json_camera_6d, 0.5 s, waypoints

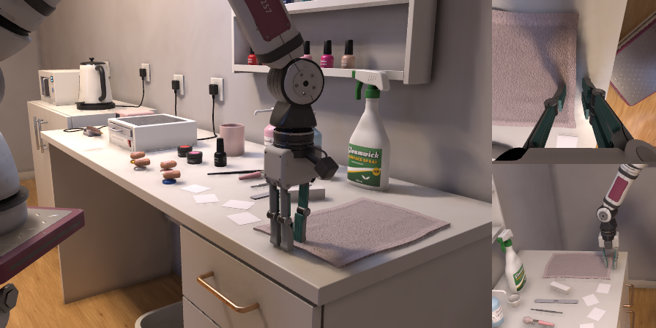R 74 114 781, 0 97 24, -79 14 -59, 28. Camera 1073, 0 -97 -23
{"arm": {"position": [0.074, 0.114, 0.781], "rotation": [0.610, 0.191, -0.769, -0.792, 0.144, -0.593], "gripper": 0.028}}

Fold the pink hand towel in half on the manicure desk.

{"arm": {"position": [0.081, 0.115, 0.787], "rotation": [0.611, 0.188, -0.769, -0.792, 0.143, -0.594], "gripper": 0.006}}
